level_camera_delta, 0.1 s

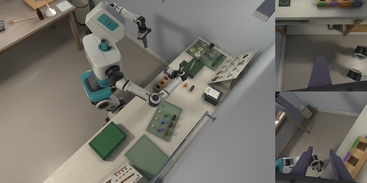R 307 1338 973, -43 63 65, 76 64 -12, 50. L 164 1322 1227, 26 95 -18, -55 0 -83, 0. Base. Camera 1487, 6 87 49, 100 -7 0

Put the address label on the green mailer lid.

R516497488508526524500 L500500500 B500500500
